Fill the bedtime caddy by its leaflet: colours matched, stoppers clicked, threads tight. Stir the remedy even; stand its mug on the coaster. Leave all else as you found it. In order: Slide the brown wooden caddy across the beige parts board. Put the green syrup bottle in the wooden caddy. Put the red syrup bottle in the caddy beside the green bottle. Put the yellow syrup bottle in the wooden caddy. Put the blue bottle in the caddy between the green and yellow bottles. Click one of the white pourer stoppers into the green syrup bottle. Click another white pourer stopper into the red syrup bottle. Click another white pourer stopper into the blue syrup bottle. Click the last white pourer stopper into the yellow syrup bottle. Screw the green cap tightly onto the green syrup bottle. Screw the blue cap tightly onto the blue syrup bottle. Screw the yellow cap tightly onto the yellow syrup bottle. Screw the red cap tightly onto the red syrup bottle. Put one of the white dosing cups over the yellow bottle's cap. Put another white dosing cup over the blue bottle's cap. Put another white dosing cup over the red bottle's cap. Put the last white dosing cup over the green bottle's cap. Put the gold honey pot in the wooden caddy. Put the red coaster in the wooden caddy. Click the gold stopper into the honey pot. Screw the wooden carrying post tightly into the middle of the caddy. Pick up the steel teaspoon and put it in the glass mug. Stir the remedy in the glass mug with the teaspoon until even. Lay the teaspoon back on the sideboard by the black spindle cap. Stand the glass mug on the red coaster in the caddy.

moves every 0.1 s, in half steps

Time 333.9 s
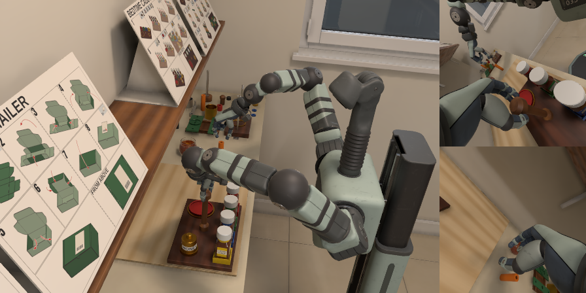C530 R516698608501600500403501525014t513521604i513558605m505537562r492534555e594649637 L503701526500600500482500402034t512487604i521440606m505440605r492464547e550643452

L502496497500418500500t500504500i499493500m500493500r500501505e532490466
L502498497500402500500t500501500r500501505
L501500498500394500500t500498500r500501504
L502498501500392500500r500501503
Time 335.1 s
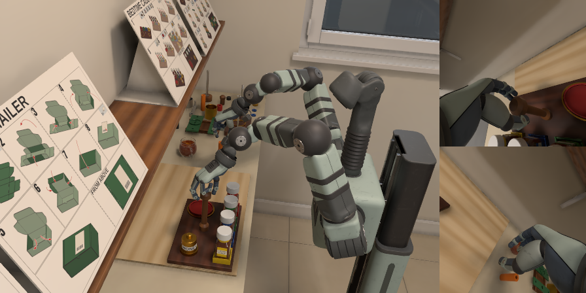C530 R516698608501600500403501525014t513521604i513558605m505537562r492534555e594649636 L503701525500600500586500552040t513488604i520435606m505434605r492466555e566630491

L502500497500444500500t500495500i500506500m500505500
L502500497500464500500t500496500i500506500m500505500e505518554
L502498497500482500500t500496500i500506500m500505500
Lt500501500i500506500m500505500
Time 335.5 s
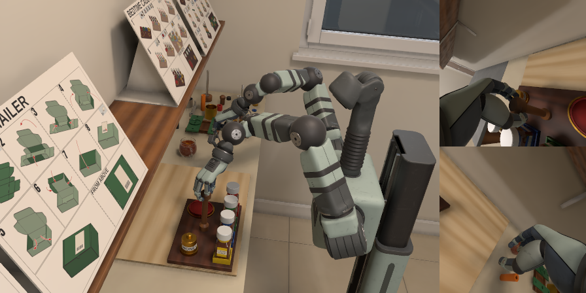C530 R516698608501600500403501525014t513521604i513558605m505537562r492534555e594649636 L503701525500600500566500575030t513483604i520441606m505440605r492466555e567633502

Lt500499500i500503499m500501500
Lt501492499i499505499m500503499r500500499
L503500499t501484497i499507498m500505498r500500497
Lt502482495i499509497m500507497
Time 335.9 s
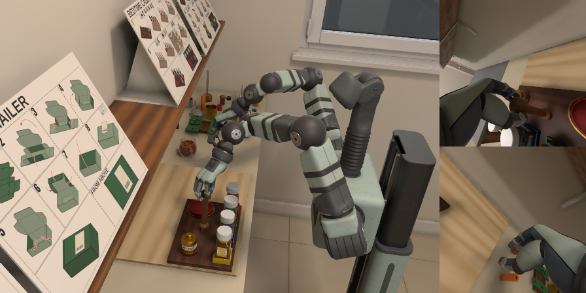C530 R516698608501600500403501525014t513521604i513558605m505537562r492534555e594649636 L503701525500600500566500575027t513482604i520442606m505441605r492466553e567633502

Lt501484496
Lt501483496i498511497m500509497r500500498
Lr500500498
L501498498500508500500r500500498
L501500498500522500500
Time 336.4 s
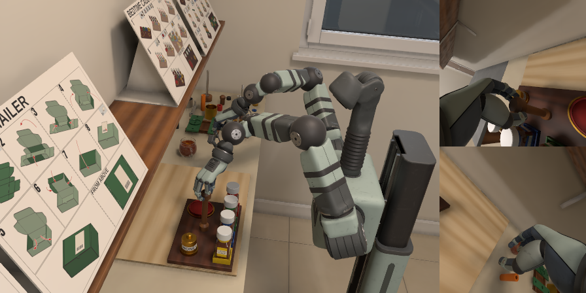C530 R516698608501600500403501525014t513521604i513558605m505537562r492534555e594649636 L503701525500600500569500572027t512482604i520443605m505442605r492466551e567632499

L501500498500544500500t502482496r500500498
L501500498500564500500
L504502498500582500500
L503502499500598500500r500499498e487490378
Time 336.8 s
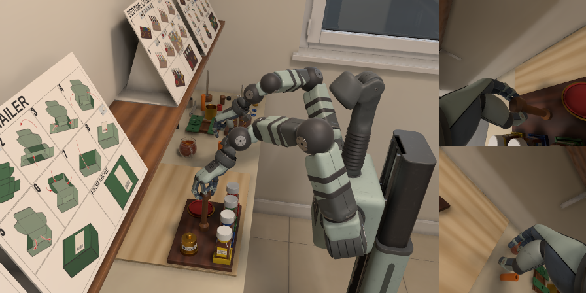C530 R516698608501600500403501525014t513521604i513558605m505537562r492534555e594649636 L503701525500600499593500536027t513482604i520443605m505442605r492466549e568628486

L503500499501606498500
L503502499503608499500
L503502499502608501500e471534380
L504500498500608500500r500499500
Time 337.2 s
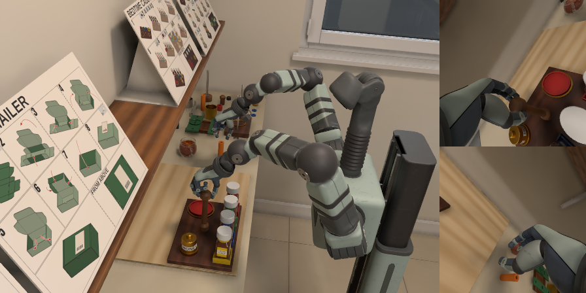C530 R516698607501600500403501525014t513521604i513558605m505537562r492534555e594649637 L503701525500600499591500458026t513482604i520443605m505442605r492465547e563632459

L504500498500608500500
L503500499500608500500
L503500499502608501500
L504500498502606501500
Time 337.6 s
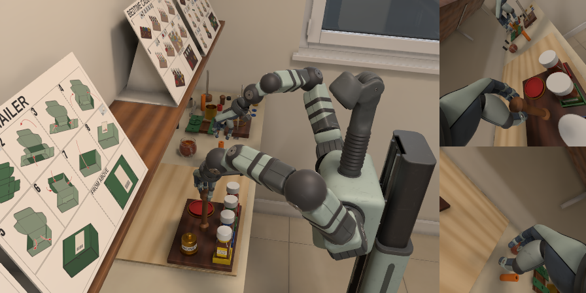C530 R516698607501600500403501525014t513521604i513558605m505537562r492534555e594649637 L503701525500600500533500405027t513482605i520443605m505442605r492464547e556640448

L502500497501594503500
L503500499499580502500t500484496i499510498m500507498r500499499
L503500499500558500500t500493499i500504499m500503499
L501500498500538500500t499500500i499500500m500499500r500501500
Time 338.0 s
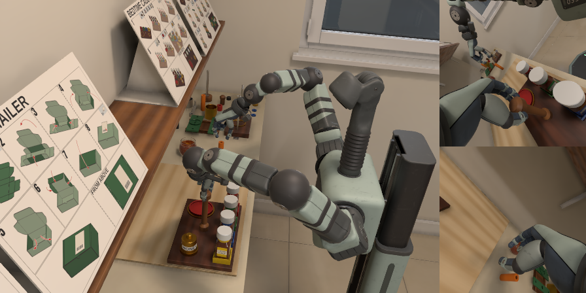C530 R516698608501600500403501525014t513521604i513558605m505537562r492534555e594649637 L504701525499600500474500404027t513482605i520443606m505442605r492464547e549643453

L502500497500518500500t500501500i500499500r500501501
Lm500499500
L503500499500492500500t500501500i500499500
L501500498500478500500t500502500i500498500m500498500
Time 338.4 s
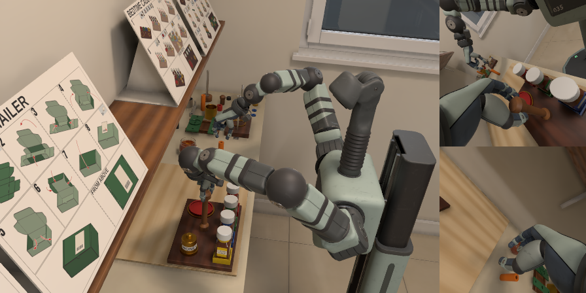C530 R516698608501600500403501525014t513521604i513558605m505537562r492534555e594649637 L504701525500600500468500405031t513484605i520441606m505440605r492465548e548643454

L501498498500458500500t500505500i500494500m500494500r500500501
L502496501501438498500t500506500i500493500m500493500r500501504e521498466
L502494501500418500500t500503500r500501505
L501498498500402500500r500501505
